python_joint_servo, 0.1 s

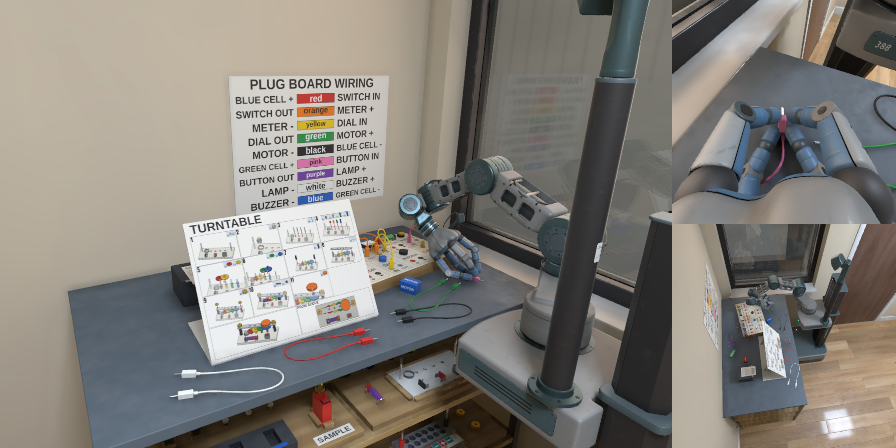R joints 59 -63 61 69 -53 109 -5, 418 -129 27, -73 -33 -60, 10 82 -56, 14, tips 0 -18 157, 18 0 157, 0 15 156, -20 0 158. Torso joints 562. Base. Camera -468 866 610, 81 -49 -33, -51 -86 2
arm.servo_j([1.022, -1.105, 1.061, 1.198, -0.931, 1.910, -0.094])
arm.gripper.move(0.014)
arm.move_thumb(0.000, -0.018, 0.157)
arm.move_index(0.018, 0.000, 0.157)
arm.move_middle(0.000, 0.015, 0.156)
arm.move_ring(-0.020, 0.000, 0.158)
torso.move(0.562)
base.move(0.000, 0.000, 0.000)

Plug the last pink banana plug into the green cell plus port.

arm.servo_j([1.007, -1.089, 1.017, 1.233, -0.914, 1.916, -0.112])
arm.gripper.move(0.000)
arm.move_middle(-0.001, 0.003, 0.150)
arm.move_ring(-0.002, 0.000, 0.149)
